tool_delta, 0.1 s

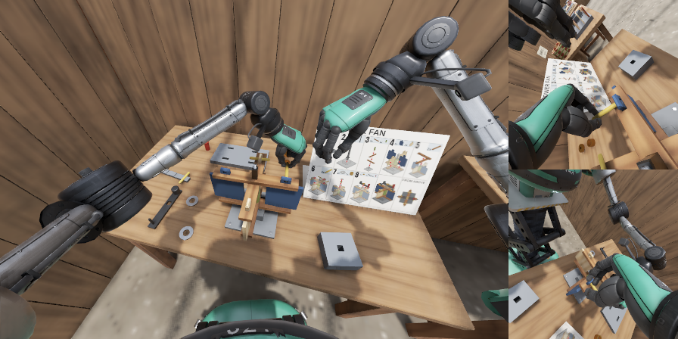R 177 255 286, 0 100 0, -96 0 -28, 11, tips 15 34 124, 24 60 125, 7 60 125, -10 40 66, -21 39 60. L 107 371 373, 4 99 15, -98 1 17, 0, tips 16 -35 124, 16 -55 126, 7 -45 62, -10 -43 55, -22 -42 50. Base. Head -3 41. Camera 590, 0 73 69, 100 -1 0

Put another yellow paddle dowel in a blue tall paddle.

R500500500500500500501t500499500m500501500r500500500l500500500 L505500501500500500499t501491497i502510497m500500500r500501500l500500500 B500500500
